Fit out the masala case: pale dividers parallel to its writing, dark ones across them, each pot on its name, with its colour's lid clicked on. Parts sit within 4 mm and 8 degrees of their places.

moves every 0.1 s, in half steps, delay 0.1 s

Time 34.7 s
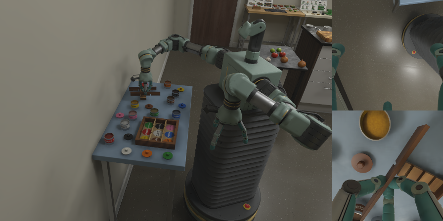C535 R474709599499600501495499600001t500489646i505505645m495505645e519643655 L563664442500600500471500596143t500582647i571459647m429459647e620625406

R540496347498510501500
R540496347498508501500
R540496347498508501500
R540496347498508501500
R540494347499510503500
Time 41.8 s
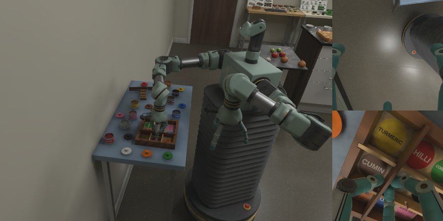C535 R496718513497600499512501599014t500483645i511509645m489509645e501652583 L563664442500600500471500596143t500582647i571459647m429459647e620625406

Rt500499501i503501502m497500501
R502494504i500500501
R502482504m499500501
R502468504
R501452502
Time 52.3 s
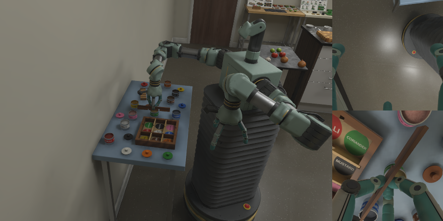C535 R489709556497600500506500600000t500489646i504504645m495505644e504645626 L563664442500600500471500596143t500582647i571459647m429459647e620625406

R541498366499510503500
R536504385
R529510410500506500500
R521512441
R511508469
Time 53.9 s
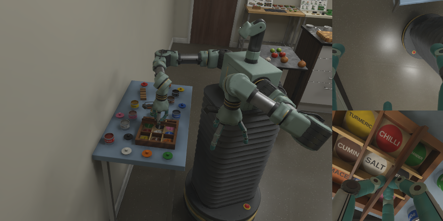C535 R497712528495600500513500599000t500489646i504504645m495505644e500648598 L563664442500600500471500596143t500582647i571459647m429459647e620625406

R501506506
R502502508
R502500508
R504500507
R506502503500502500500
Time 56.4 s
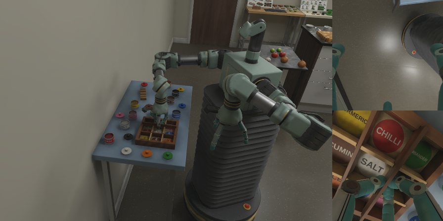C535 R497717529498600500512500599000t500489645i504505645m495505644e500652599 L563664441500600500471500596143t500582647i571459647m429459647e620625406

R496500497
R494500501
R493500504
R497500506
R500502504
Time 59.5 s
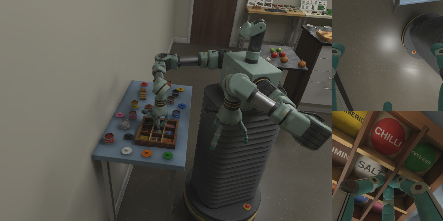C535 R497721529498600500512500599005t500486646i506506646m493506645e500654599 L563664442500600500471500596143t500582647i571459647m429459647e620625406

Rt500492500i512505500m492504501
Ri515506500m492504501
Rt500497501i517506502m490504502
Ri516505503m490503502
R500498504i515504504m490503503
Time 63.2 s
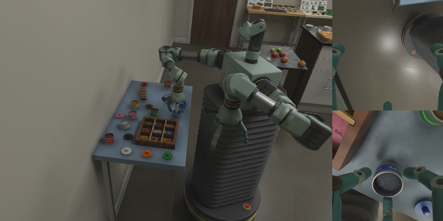C535 R522719562500600500505500600059t500463647i533519647m467519647e505654630 L563664442500600500471500596143t500582647i571459647m429459647e620625406

Rt500505500i495497500m505497500
Rt500504499i495497498m505497498
Rt500512496i486492494m514492494
R503494501t500518493i478487490m522487490
R502472499i479488491
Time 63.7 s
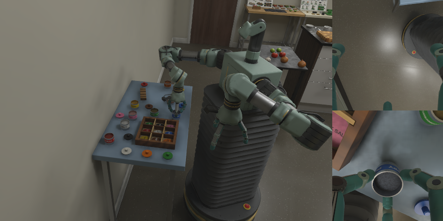C535 R522719562500600500505500600046t500469646i527515646m473515646e505654630 L563664442500600500471500596143t500582647i571459647m429459647e620625406

R500446491
R493424465498498501500i481489492m520489492
R485418435498496501500t500516494m519489492
R477432403500494500500
R473450378500494500500
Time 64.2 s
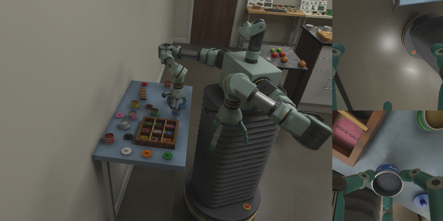C535 R521710558500600500505500600044t500470646i526515646m474515646e504648626 L563664442500600500471500596143t500582647i571459647m429459647e620625406

R470470364500492500500i482489492
R470480360
R471486366500492500500
R472488376
R476490397498494501500
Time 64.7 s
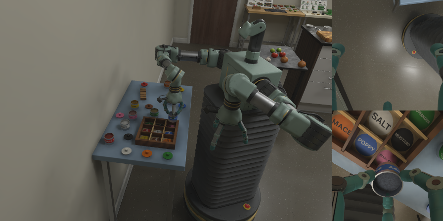C535 R515703533500600500500500600044t500470646i526515646m474515646e500643601 L563664441500600500471500596143t500582647i571459647m429459647e620625406

R482492421
R490494451
R497496477498498501500
hold
hold
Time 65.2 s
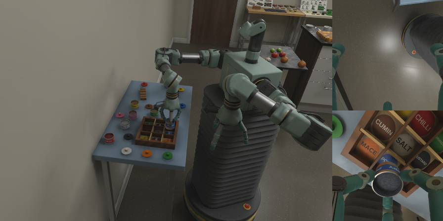C535 R512702517500600500498500600044t500470646i526515646m474515646e501641587 L563664441500600500471500596143t500582647i571459647m429459647e620625406

hold
hold
R501520506
R502540508e497540504
R503562510e498554505
R502568508
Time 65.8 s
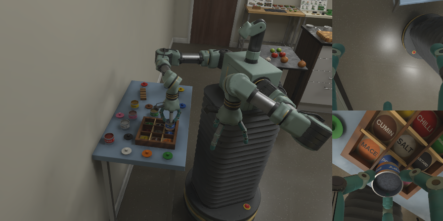C535 R512704517500600500497500600044t500470646i526515646m474515646e501643587 L563664442500600500471500596143t500582647i571459647m429459647e620625406

R502560504i482488492m518488492
R502546504
hold
hold
R501502502
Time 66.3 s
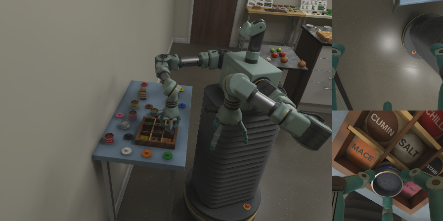C535 R512716518500600500497500600044t500470646i526515646m474515646e501651587 L563664442500600500471500596143t500582647i571459647m429459647e620625406

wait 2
Rt500512496i486491495m514491495
R501498502t500504499i495497499m505497499
R501496502t500499500i501500500m499500500
R502492504t500498500i502501500m498501500
R502472508t500497500i503501500m498501500
R502452520t500496500i503502500m497502500
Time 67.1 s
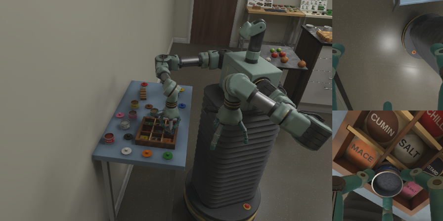C535 R512716518500600500497500600049t500467646i528516646m472516646e501651587 L563664442500600500471500596143t500582647i571459647m429459647e620625406

R502444554t500495500i504503500m496503500
R505454593i504502500m496502500
R505472627
R505490645i502501500
R506500651
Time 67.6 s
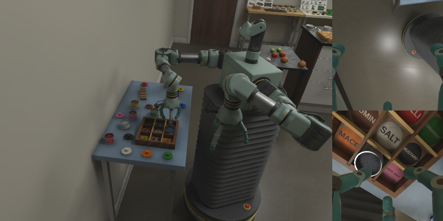C535 R512708531499600499497501600060t500462646i533519646m467519646e500646598 L563664442500600500471500596143t500582647i571459647m429459647e620625406

R506506651
R506506651
R506506651
R507508653
R507508653
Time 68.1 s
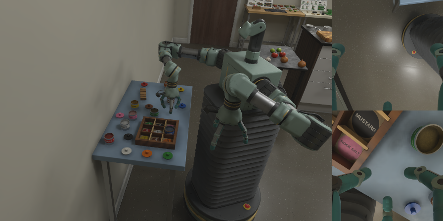C535 R513709560500600499497501600061t500462646i534519646m467519646e504645628 L563664442500600500471500596143t500582647i571459647m429459647e620625406

R507508653
R506508651
R506508647
R507506635
R506506613
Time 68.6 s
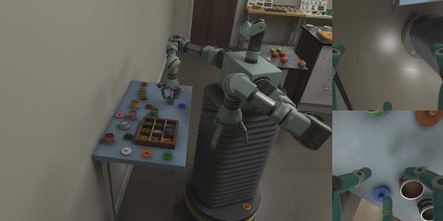C535 R514711590500600499497501600061t500462646i534519646m467519646e521645657 L563664442500600500471500596143t500582647i571459647m429459647e620625406

R505504586
R503502553
hold
hold
hold
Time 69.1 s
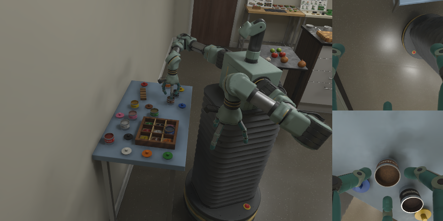C535 R514712603500600499497501600061t500462646i534519646m467519646e534646670 L563664442500600500471500596143t500582647i571459647m429459647e620625406

hold
hold
R502512499
R502526499
R501536497
R502536499
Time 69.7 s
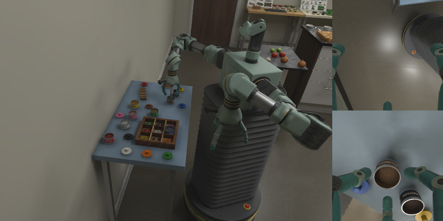C535 R514714603500600500497500600061t500462646i534519646m467519646e534646670 L563664442500600500471500596143t500582647i571459647m429459647e620625406

R502524499500500500500
hold
hold
hold
hold
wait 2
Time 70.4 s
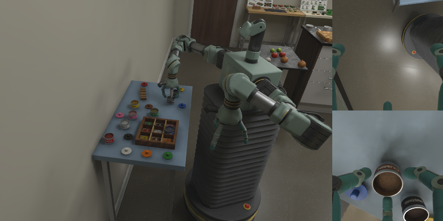C535 R514718603500600500497500600061t500462646i534519646m467519646e533648670 L563664442500600500471500596143t500582647i571459647m429459647e620625406

R502498499
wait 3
Rt500504500i497498500m504498500
Ri496498500
Rt500504500i496498500m504498500
Rt500504500i496498500m504498500
Rt500504500i496498500m504498500
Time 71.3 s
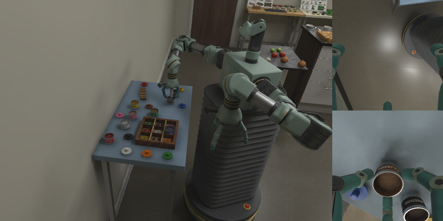C535 R514719603500600500497500600052t500466646i530517646m471517646e533648670 L563664442500600500471500596143t500582647i571459647m429459647e620625406

Rt500504500i496498500
Rt500506498i492495497m508495497
Rt500515494i481489491m520489491
R502494499t500521491i474485486m527485486
R500474491500498500500t500519493i476486489m524486488
R496454475500494500500t500517493m523487489
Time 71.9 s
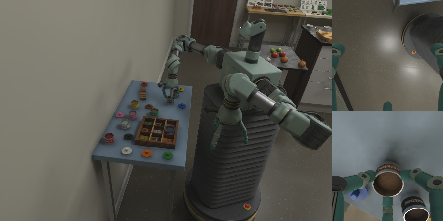C535 R514718603500600500497500600044t500470646i527515645m474515646e533648670 L563664442500600500471500596143t500582647i571459647m429459647e620625406

R488446440500488500500i477487489
R482450403500482500500i478487490m522488490
R476462372500478500500t500516494
R472470356500476500500
R471476350500474500500
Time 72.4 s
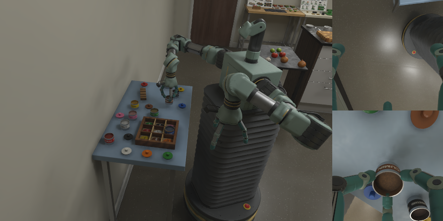C535 R511710588500600500487500599044t500470646i527515646m474515646e523645660 L563664442500600500471500596143t500582647i571459647m429459647e620625406

R471478350500474500500
R473478349498474501500
R474478350498474501500
R473478349498474501500
R471480350498474501500
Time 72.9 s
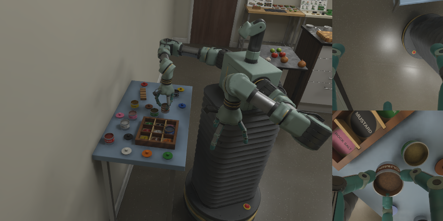C535 R505706559500600500470500596044t500470646i527515646m474515646e506643631 L563664442500600500471500596143t500582647i571459647m429459647e620625406

R471480350498474501500
R471480350498474501500i479488490m521489490
R472480351498474501500
R472480351498474501500
R473482358498474501500
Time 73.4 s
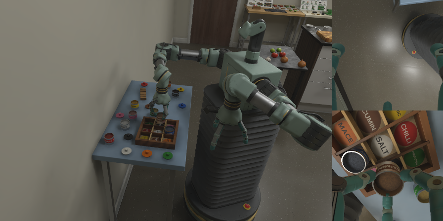C535 R499703529501600500454500589044t500470646i527515646m474515646e500639602 L563664442500600500471500596143t500582647i571459647m429459647e620625406

R474486368498476501500
R479494393498478501500
R484500420498484501500
R492502452498488501500
hold
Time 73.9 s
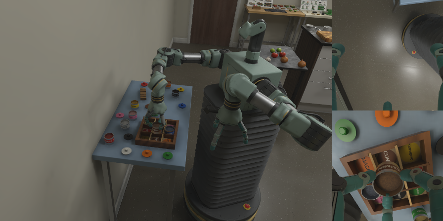C535 R494702506501600500442500581044t500470646i527515646m474515646e503637577 L563664441500600500471500596143t500582647i571459647m429459647e620625406

hold
R501498502
hold
hold
hold
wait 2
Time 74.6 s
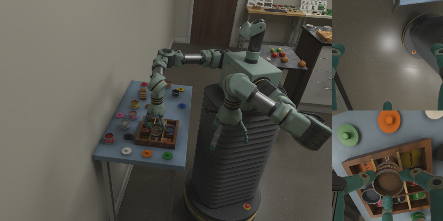C535 R494702504501600500440501580044t500470646i527515646m474515646e504637574 L563664442500600500471500596143t500582647i571459647m429459647e620625406

R501496506
hold
hold
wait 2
R504518503
R505540504
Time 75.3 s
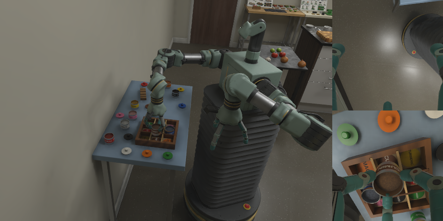C535 R494702504501600500440501580044t500470646i527515646m474515646e504637574 L563664442500600500471500596143t500582647i571459647m429459647e620625406

R505564504
R503570505i478488490m522490490
R502560504
R502544504
R504524503
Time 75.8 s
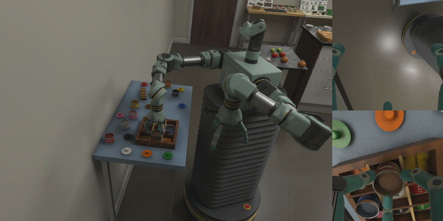C535 R494714505501600500440501580044t500471646i527515646m474515646e503644574 L563664442500600500471500596143t500582647i571459647m429459647e620625406

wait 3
R501498502t500512496i483490494m517492494
Rt500504499i494497499m506497499
R501496502t500499500i501500500m499500500
R500492504t500498500i501501500m498501500
R498472508t500497500i502501500m498502500
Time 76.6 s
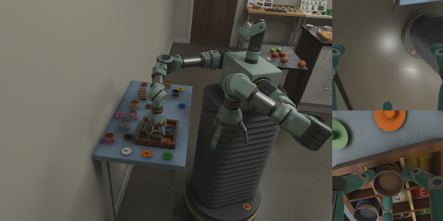C535 R494716505500600500440500580048t500469646i528516646m473516646e503646574 L563664442500600500471500596143t500582647i571459647m429459647e620625406

R491452516t500496500i503502500m497502500
R470446546t500495500i504503500m496503500
R447456579t500496500i503502500m496502500
R428476607i502501500e483490586
R416492623t500498500m498501500
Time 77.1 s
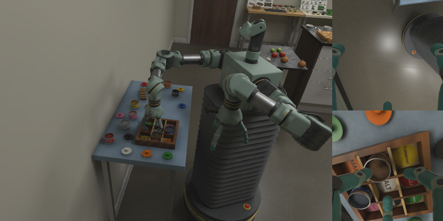C535 R489708511500600500440500580059t500463646i532519646m468519646e502641579 L563664441500600500471500596143t500582647i571459647m429459647e620625406

R412502627501500502500
R412508627
R412510627
R414510626
R416508623500502500500
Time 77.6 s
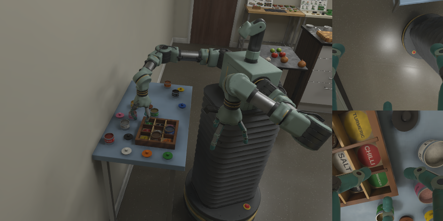C535 R472710535500600500440500580061t500461646i533519646m467519646e500641598 L563664442500600500471500596143t500582647i571459647m429459647e620625406

R421508615
R434506597
R450506575
R470502546
hold
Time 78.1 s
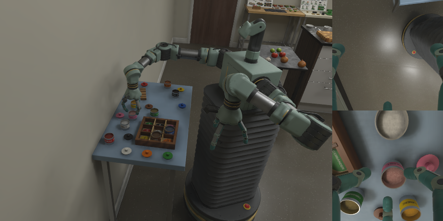C535 R458711555500600500441500580061t500461646i533519646m467519646e501641610 L563664442500600500471500596143t500582647i571459647m429459647e620625406

hold
R500498504
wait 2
R501514502
R501530502
R502542499
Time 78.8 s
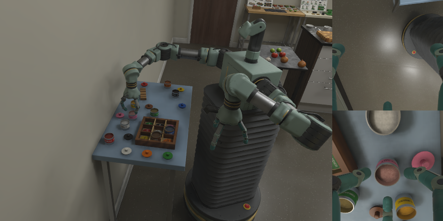C535 R457712556500600500441500580061t500461646i533519646m467519646e501642611 L563664442500600500471500596143t500582647i571459647m429459647e620625406

R503540501
R503526501
hold
hold
hold
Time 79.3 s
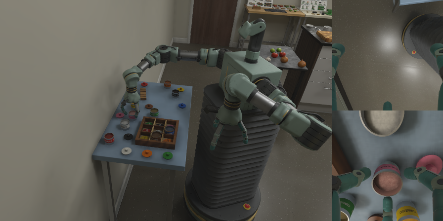C535 R457719556500600500441500580061t500461646i533519646m467519646e501646611 L563664442500600500471500596143t500582647i571459647m429459647e620625406

hold
Rt500507500i496498500m504498500
Rt500509500
Rt500504500i496498500m504498500
Rt500504500i496498500m504498500
Ri497498500m504498500
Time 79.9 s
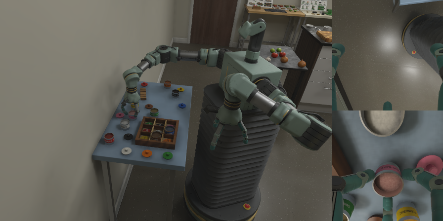C535 R457719556500600500441500580051t500468646i529517646m470517646e501646611 L563664442500600500471500596143t500582647i571459647m429459647e620625406

Rt500499500i500499500m500499500
Rt500508498i488493496m512493496
Rt500518493i476486489m523486489
Rt500524490i471484485m529484485
Rt500521491i474485487m525486487
R503482501t500519493i477486489m523487489
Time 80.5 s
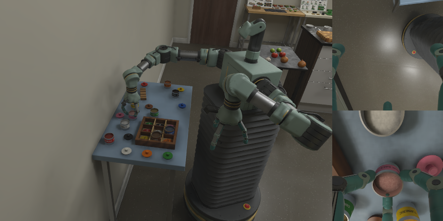C535 R457719556500600500441500580044t500470646i526515646m474515646e501646611 L563664442500600500471500596143t500582647i571459647m429459647e620625406

R507456501500498500500t500517493i478487490m521487490
R524430494500496500500t500516494i479488491m520487491
R556416481500492500500i480488491m520488491
R589424468500490500500m519488491
R619444456500490500500i481488491e505476518
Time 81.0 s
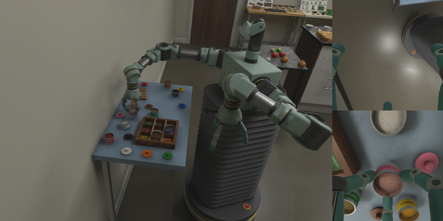C535 R459711555500600500439500579044t500470646i526515646m474515646e501641612 L563664442500600500471500596143t500582647i571459647m429459647e620625406

R635466452500490500500e502490508
R644482447500490500500e500498496
R646488446500488500500
R648490445500488500500t500515494m519489492
R644490447499488498500
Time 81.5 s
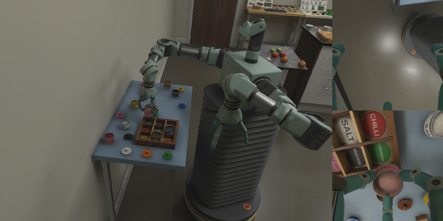C535 R484704545499600500434499575044t500470646i526515646m474515646e501637614 L563664442500600500471500596143t500582647i571459647m429459647e620625406

R639492450499488498500
R622494457499490498500t500516494
R597494466499492498500
R567496477499494498500
hold
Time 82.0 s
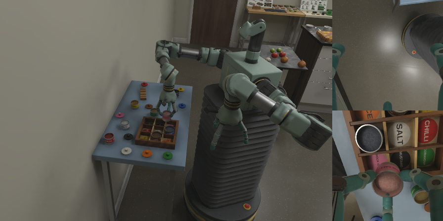C535 R509703536499600500428499570044t500470646i526515646m474515646e500637605 L563664442500600500471500596143t500582647i571459647m429459647e620625406

hold
R507498501
hold
hold
R501496502
hold
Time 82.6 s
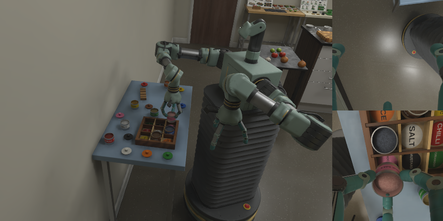C535 R514703534500600500427500569044t500470646i526515646m474515646e500637603 L563664442500600500471500596143t500582647i571459647m429459647e620625406

R501500502
R501516502i482487491m518488492
R501538502
R501558502
R501566502
R502558504
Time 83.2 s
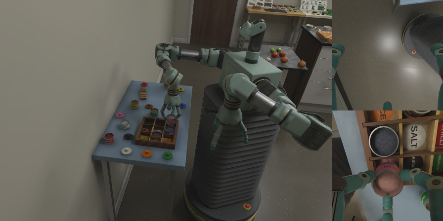C535 R514709533500600500427500569044t500470646i526515646m474515646e500640602 L563664442500600500471500596143t500582647i571459647m429459647e620625406

R502544504
R502524504
hold
hold
hold
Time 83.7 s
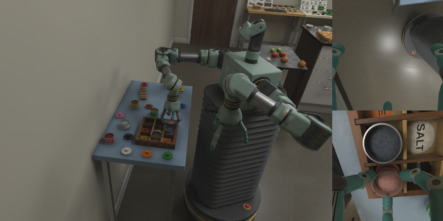C535 R514716534500600500427500569044t500470646i526515646m474515646e500646602 L563664442500600500471500596143t500582647i571459647m429459647e620625406

R501498502t500512496i486490494m514490495
Rt500504499i495497499m505497499
R501496502t500499500i501500500m499500500
R501492502t500498500i502501500m498501500
R500474504t500497500i503501500m498502500
R492454511500502500500t500496500i503502500m497502500
R470446532500508500500t500495500i504503500m496502500
R444452555500514500500m496502500
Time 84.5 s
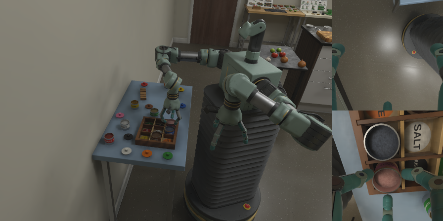C535 R513712534500600500427500569054t500465646i530517646m470517646e500644602 L563664442500600500471500596143t500582647i571459647m429459647e620625406

R419470578500518500500
R405486590500520500500t500499500i501501500
R401498594500522500500i501500500
R399504595500522500500
R399506595501522502500
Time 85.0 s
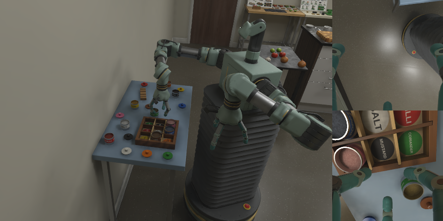C535 R497708549500600500436500577060t500462646i533519646m467519646e502639617 L563664442500600500471500596143t500582647i571459647m429459647e620625406

R399506595501520502500
R399506595501520502500
R399506595500522500500
R399506595500522500500
R401506594500522500500
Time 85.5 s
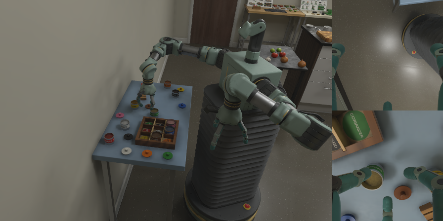C535 R477709567500600500448500585061t500462646i533519646m467519646e505640630 L563664442500600500471500596143t500582647i571459647m429459647e620625406

R406508592501522502500
R412506586501520502500
R427504571501518502500
R444502555501514502500
R466502534
